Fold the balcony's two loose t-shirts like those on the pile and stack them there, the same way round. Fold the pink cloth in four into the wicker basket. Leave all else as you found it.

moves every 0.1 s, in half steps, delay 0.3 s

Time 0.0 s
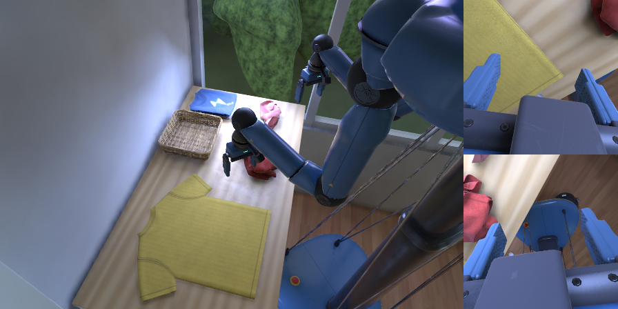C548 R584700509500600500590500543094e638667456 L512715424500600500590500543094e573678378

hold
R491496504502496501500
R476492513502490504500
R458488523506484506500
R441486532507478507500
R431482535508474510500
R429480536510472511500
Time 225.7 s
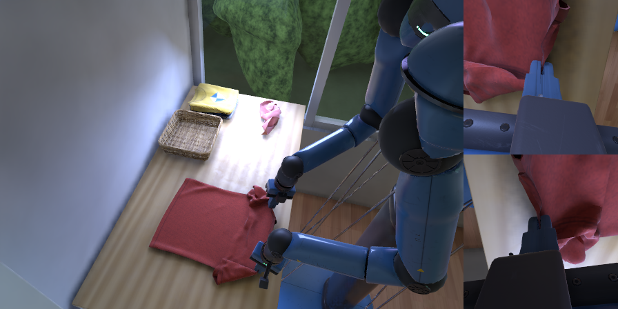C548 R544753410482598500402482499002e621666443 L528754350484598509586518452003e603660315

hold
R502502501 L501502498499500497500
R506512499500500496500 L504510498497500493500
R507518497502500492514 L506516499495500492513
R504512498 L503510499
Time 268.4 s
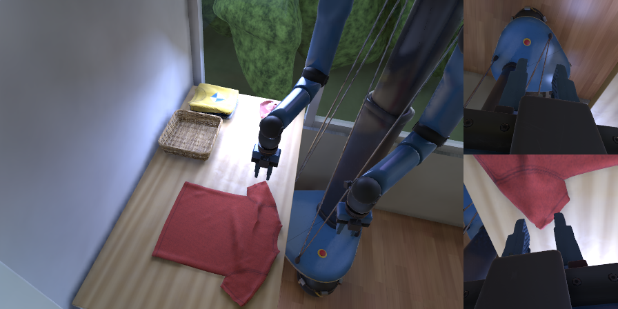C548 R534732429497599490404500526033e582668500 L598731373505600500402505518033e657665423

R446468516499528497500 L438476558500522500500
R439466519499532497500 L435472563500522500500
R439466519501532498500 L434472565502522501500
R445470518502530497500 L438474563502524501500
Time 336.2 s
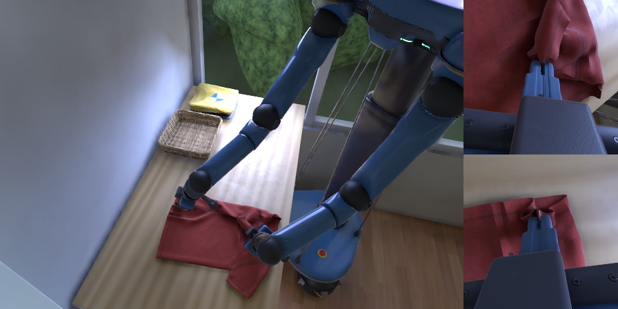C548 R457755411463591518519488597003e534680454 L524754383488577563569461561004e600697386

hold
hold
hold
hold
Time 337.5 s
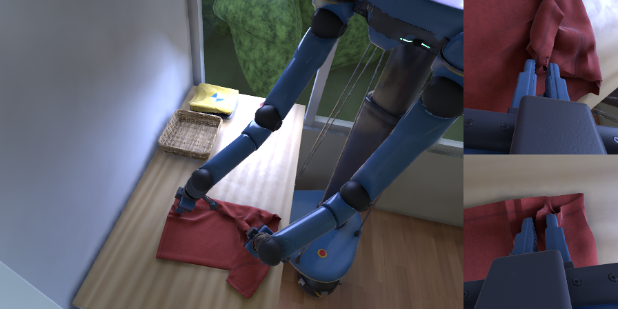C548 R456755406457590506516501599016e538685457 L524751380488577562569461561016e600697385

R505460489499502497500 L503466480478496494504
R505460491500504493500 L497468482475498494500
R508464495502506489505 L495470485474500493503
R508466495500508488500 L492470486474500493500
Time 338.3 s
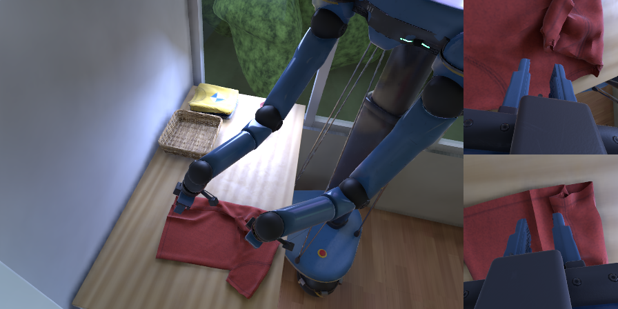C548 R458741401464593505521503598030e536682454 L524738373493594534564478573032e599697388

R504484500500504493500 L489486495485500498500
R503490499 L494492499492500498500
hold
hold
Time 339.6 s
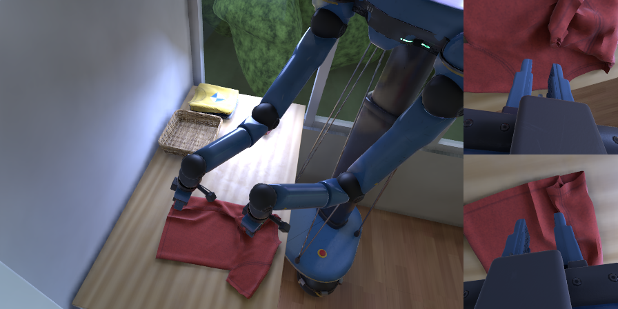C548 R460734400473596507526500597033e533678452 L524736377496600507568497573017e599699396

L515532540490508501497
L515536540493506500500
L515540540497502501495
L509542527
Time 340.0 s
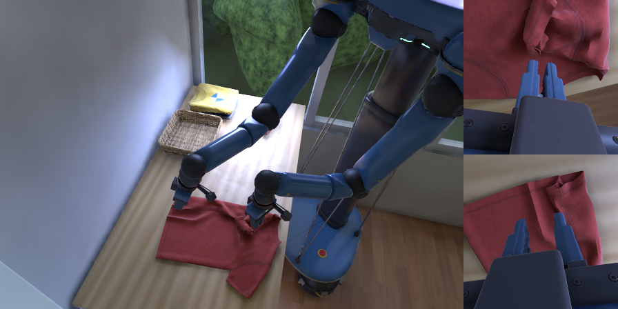C548 R460734400473596507526500597033e533678452 L527741385495600497573506568004e605702401

L503544514
L496538502
L493530496
L493516496
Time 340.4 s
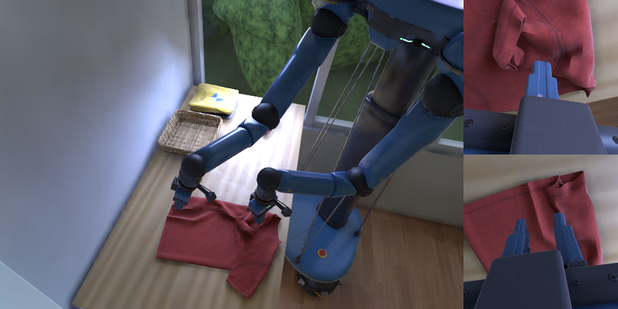C548 R460734400473596507526500597033e533678452 L529752392495600495574507566000e611704405

hold
hold
hold
hold
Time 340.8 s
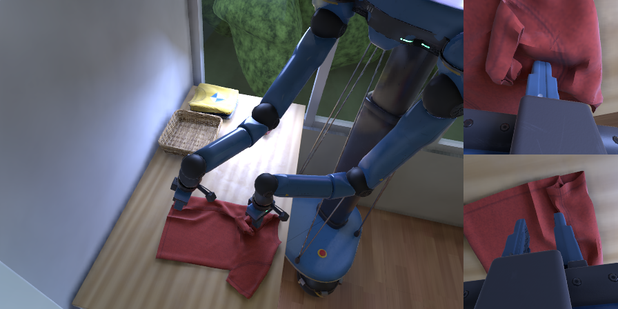C548 R460734400473596507526500597033e533678452 L528756391495600495574507566000e610704404

L494500494
L487500487
L478498482
L474498477
L471498475
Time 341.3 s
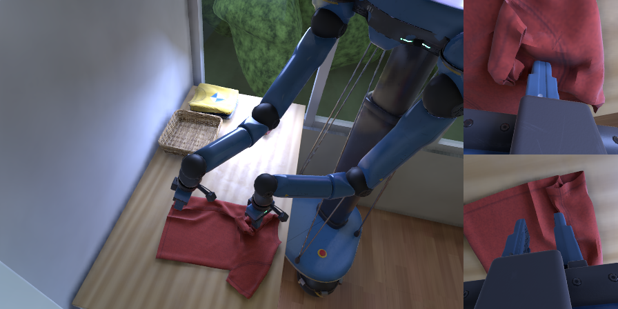C548 R460734400473596507526500597033e533678452 L527756390495600495574507566000e609704404

L471500475
L469500474
L469498474
L468498476
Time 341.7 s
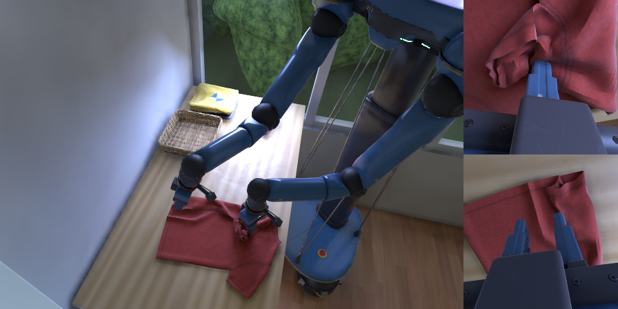C548 R460734400473596507526500597033e533678452 L520756385495600495574507566000e602701402

L470498477502500501510
L474496477502500501506
L479492477500500500509
L484480481
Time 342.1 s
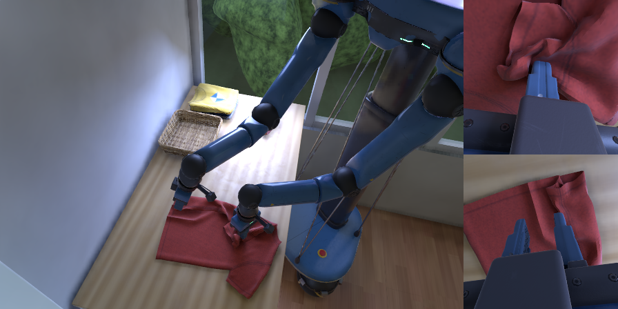C548 R460734400473596507526500597033e533678452 L514756379495600496574507566000e595697399

L486466484500500500503
L489462484
L493462481500498500506
L496466479501496498500
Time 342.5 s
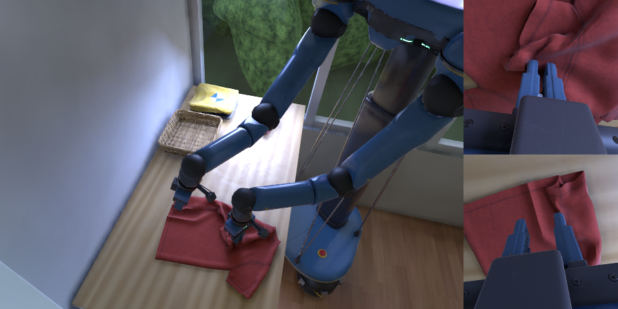C548 R460734400473596507526500597033e533678452 L510752375495600496575506566013e590694396

L497470477502496497505
L500472477504494498500
L506472475505494496506
L508472472503494495500
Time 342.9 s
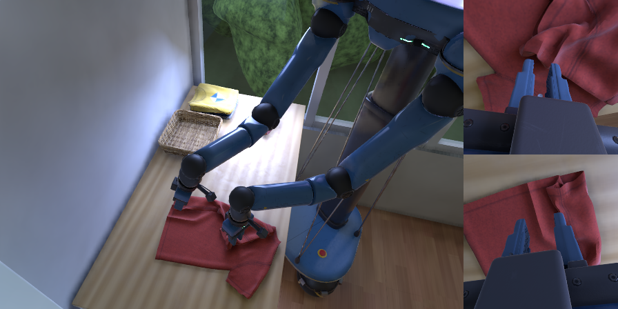C548 R460734400473596507526500597033e533678452 L508744370496600497573505568024e587692394

L508474472502494497503
L509480477502496497500
L508484484501496498500
L505492491
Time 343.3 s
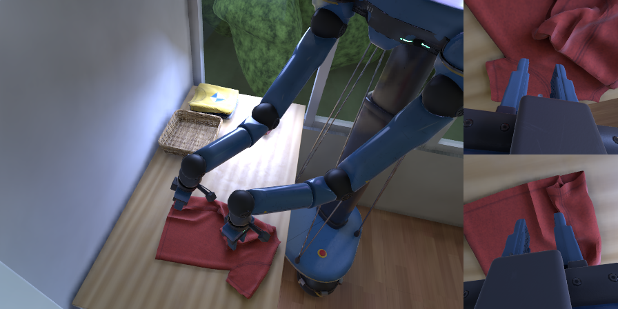C548 R460734400473596507526500597033e533678452 L510738364499600499570501572033e585690390

hold
L500500500
hold
R501500503500500500497 L499500502500502500500
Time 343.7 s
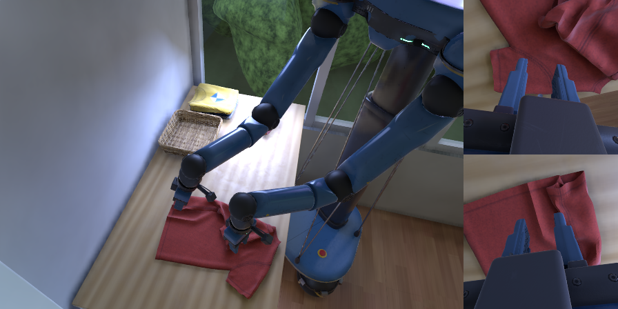C548 R460734400473596507526500597033e533678452 L511736362500600500569500573033e585689389

R501500510500500500497 L496500502500506500500
R502500520501500498500 L492502505500512500500
R503502533500498496500 L488504509500520500500
R504504540500496496493 L485508509500526500503
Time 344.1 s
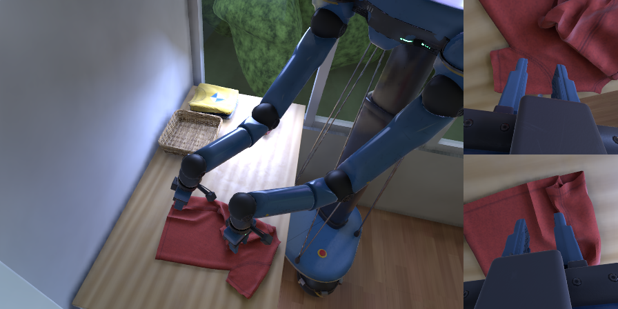C548 R460735401473596507526500597033e533679453 L510736362500600500570500571033e585689389

R503506542500496496500 L483510508500530500500
R504508540500496496495 L485512509500530500500
R502510539500496496500 L486514508500528500500
R503512537500496496496 L489516507500528500500
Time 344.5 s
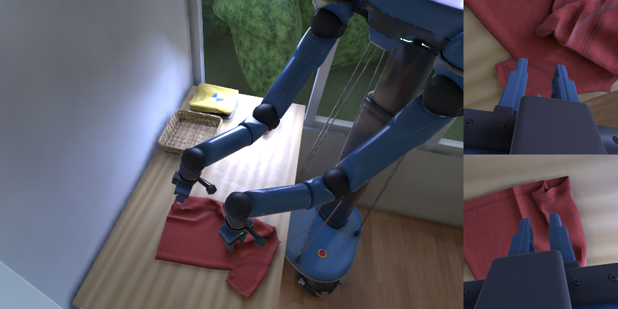C548 R460735408476597507524499597023e534682456 L508738364500600500580500560033e583688389

R502514534500496496500 L489514507500528500500
R501516533501496494496 L490516505500528500500
R501518533504496493500 L490518505500530500500
R502522534506498494500 L491520506500530500500
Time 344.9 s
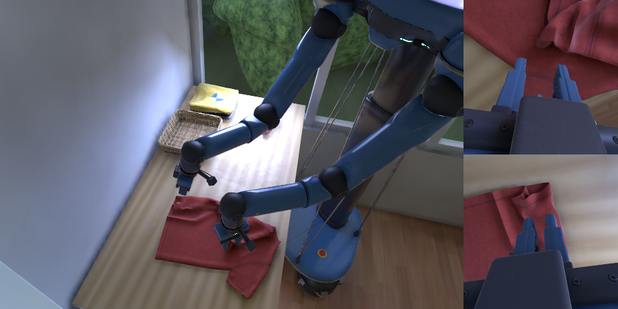C548 R461738416479598506521499598014e536686462 L504741365501600500592499540036e581686390

R502528532507498493500 L492522505500528500500
R500532526505496491491 L493526503500526500500
R498538518504496493500 L496532502499520502500
R498542511 L499538502499514502500
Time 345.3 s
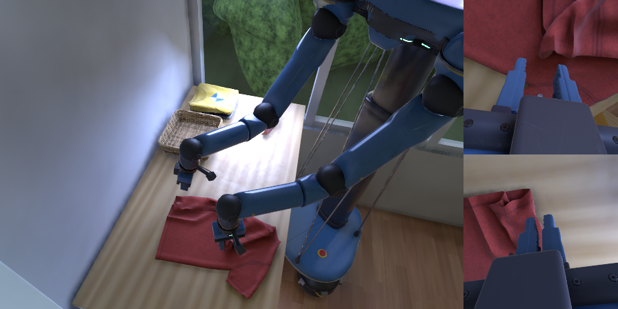C548 R461742424483598509518495598009e536688466 L502746367501600500598499519036e578684390

R498538503 L502536501
R499532502 L501528498502502501500
R500516500500500500500 L501516498
R502504501 L500504500500500500500
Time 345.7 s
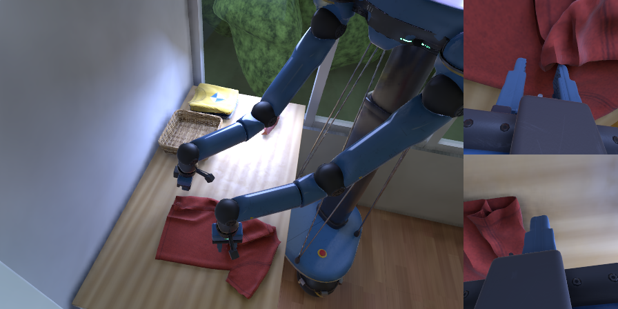C548 R461751427487599511516491598000e534688466 L501753367501600500600499505036e577683390

hold
hold
hold
hold
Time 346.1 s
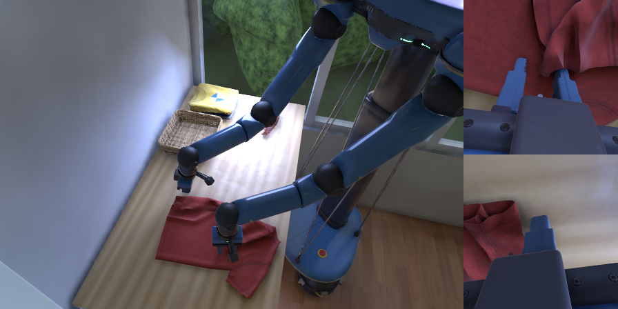C548 R461754427487599511516491598000e533687466 L501756367501600500600499504036e576682389

L500500500500500500494
hold
L500498500
hold
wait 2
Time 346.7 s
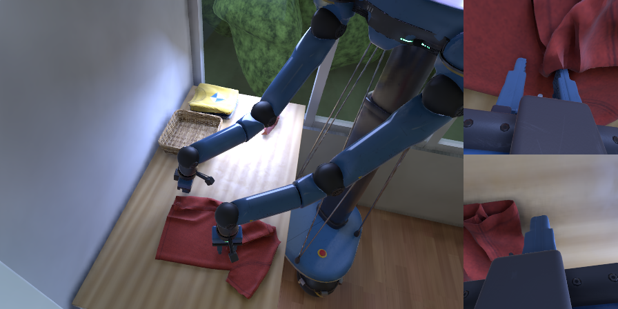C548 R461754427487599511516491598000e534687466 L501756367501600500600499504036e576682390

L500500500500500500494
hold
hold
hold
L502498501500500500494
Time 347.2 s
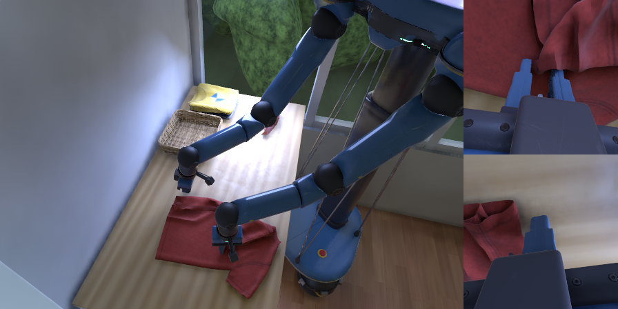C548 R461754427487599511516491598000e534687466 L501756367501600500600499504024e576682389

hold
hold
hold
L500500500500500500493
hold
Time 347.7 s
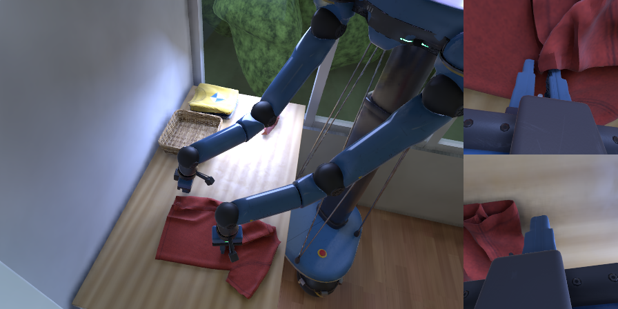C548 R461754427487599511516491598000e534687466 L502756367501600500600499504018e576682390

hold
hold
L500498500500500500497
L500498500500500500497
hold
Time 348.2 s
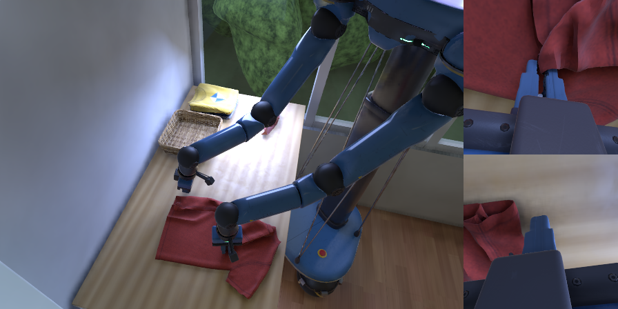C548 R461754427487599511516491598000e534687466 L501756367501600500600499504011e576682390

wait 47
L500500500500500500495
hold
hold
hold
hold
hold
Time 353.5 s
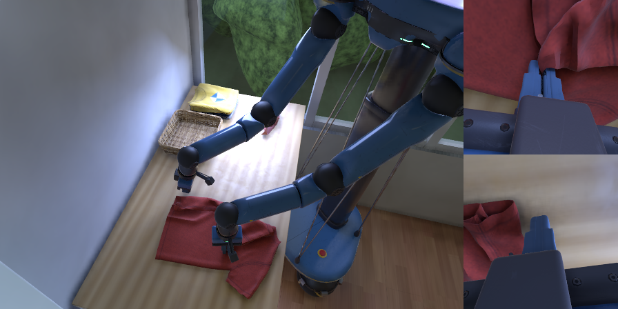C548 R461754427487599511516491598000e534687466 L501756367501600500600499504006e576682389

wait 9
L502488501502498504500
L503476502505498508500
L507464504510496511500
L509454505512496515500
L509452508512496515500
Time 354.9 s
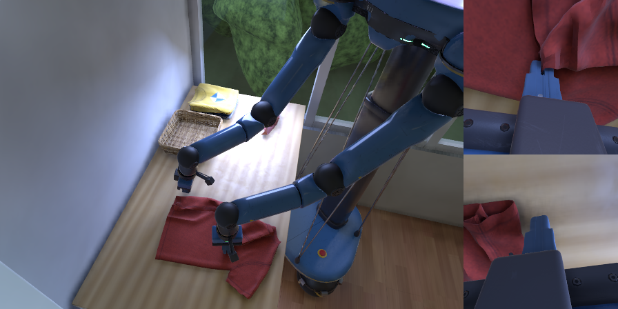C548 R461754427487599511516491598000e534687466 L501755367500600501600500505003e577683390

L511452509512496515500
L510450511510496513500
L512450515509496512500
L513452517508496514500
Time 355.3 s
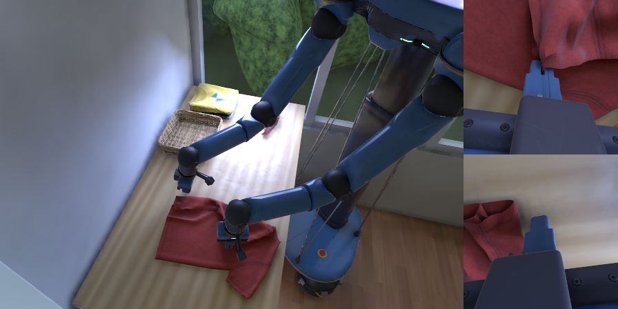C548 R461754427487599511516491598000e534687466 L503745369488599509599511509003e587691390

L515454518508496514500
L514456520508496514500
L514458523508494514500
L516462524507492511500
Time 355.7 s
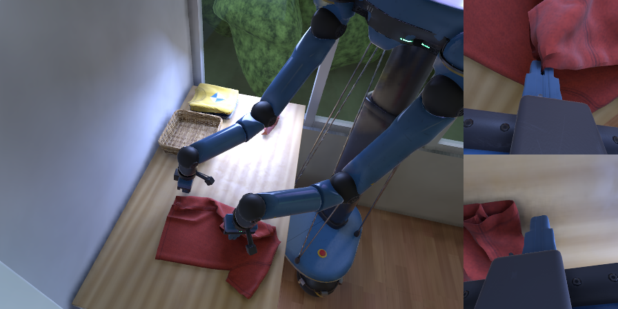C548 R461754427487599511516491598000e534687466 L506735371478597515597520512003e592694391

L517466527505490510500
R500500500 L518468532504490512500
L520470536504490512500
L522472537503488511500
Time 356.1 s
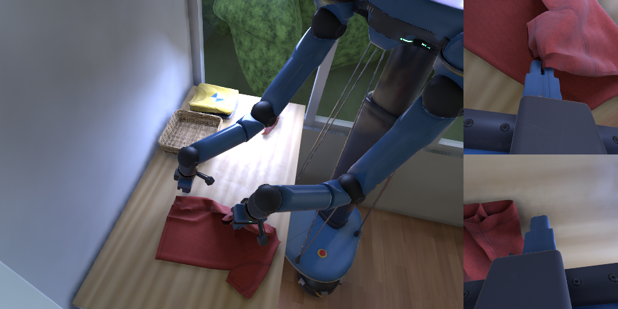C548 R461754427487599511516491598000e534687466 L509725377467592518593530519003e600699393

L521476539503488511500
L517482534504492509500
L511488523503494507500
L506494513
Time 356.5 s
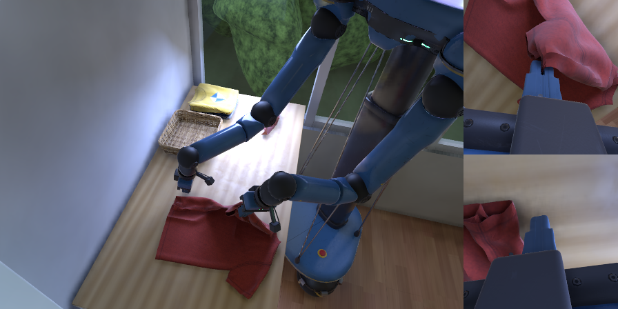C548 R461755427487599511516491598000e533687466 L513719383458589517589537527003e606702397

hold
hold
hold
L500498500499500502500
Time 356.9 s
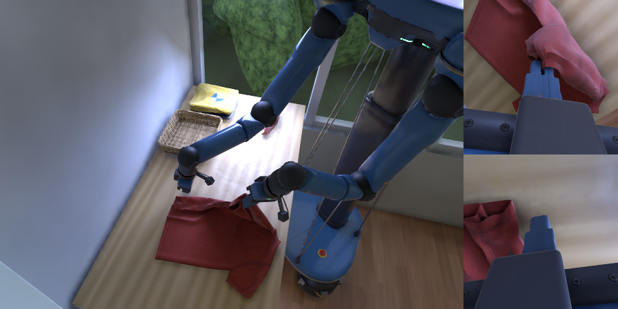C548 R461754427487599511516491598000e533687466 L516716389453587517586541532003e611704400

hold
hold
hold
hold
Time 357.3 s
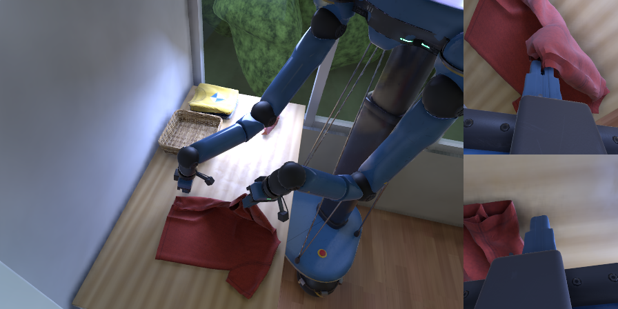C548 R461755427487599511516491598000e533687466 L516716389453587517586541531003e611704400

L506498509500496500500
L514494520501492503500
L520490533501488506500
L523492542500486507500
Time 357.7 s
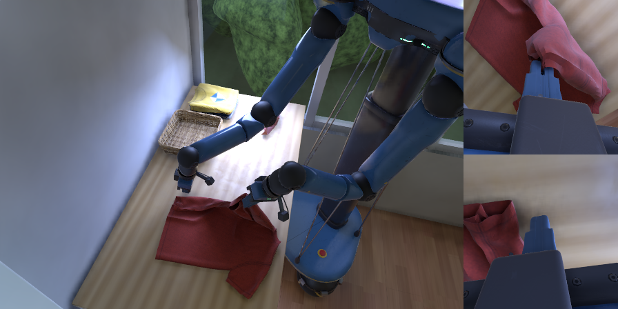C548 R461755427487599511516491598000e533687466 L516716389452586516586541531003e611704400

L522494544500486507500
L522496544500486507500
L521498546501486506500
L521502546502486504500
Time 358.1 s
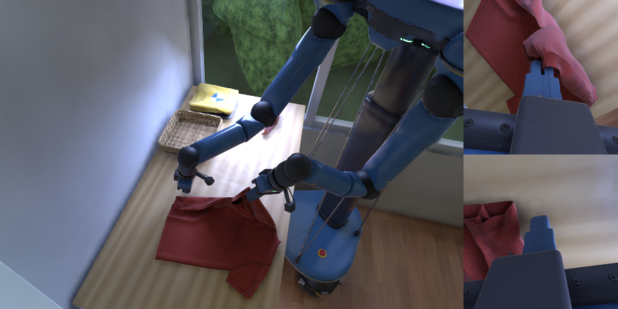C548 R461755427487599511516491598000e533687466 L520715396448585512581544538003e617706403

L518508546501484503500
L520516548502484501500
L517522545503486502500
L515528540504486500500
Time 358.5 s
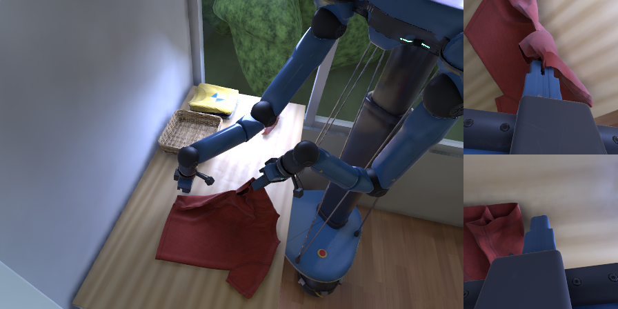C548 R461755427487599511516491598000e533687466 L525715407444582506574547549003e627708408

L512534533504490498500
L509538527502492497500
L505534519500494496500
L503528514500498496500
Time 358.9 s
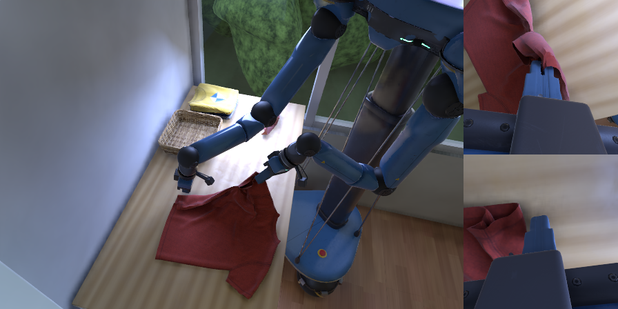C548 R461754427487599511516491598000e533687466 L529720416443582501568546557003e634708408

L501516506
hold
hold
hold
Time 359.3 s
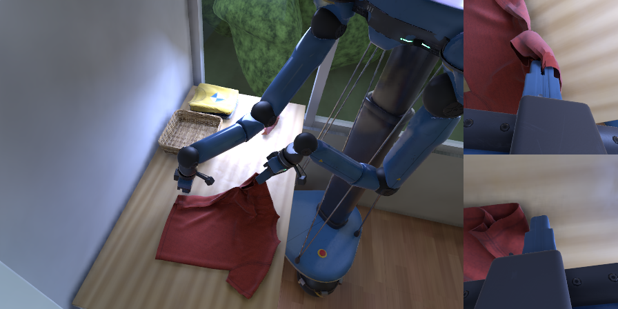C548 R461755427487599511516491598000e533687466 L530727420446584500567544560003e635708408

hold
L503512499505496496500
L506524499510494492500
L505528496511494490500
L505528489513498487500
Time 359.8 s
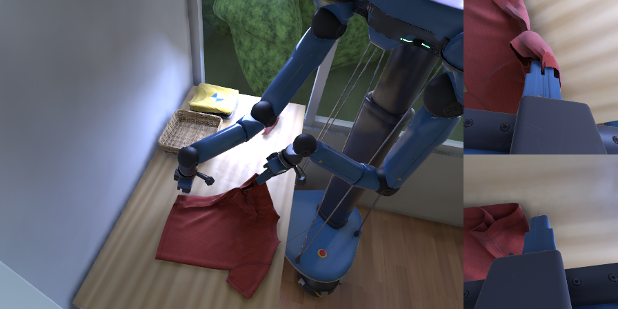C548 R461755427487599511516491598000e533687466 L530727420445584500567544560003e635708408

L499520476512502488500
L495514462509508489500
L493510454507510488500
L491508450506510490500
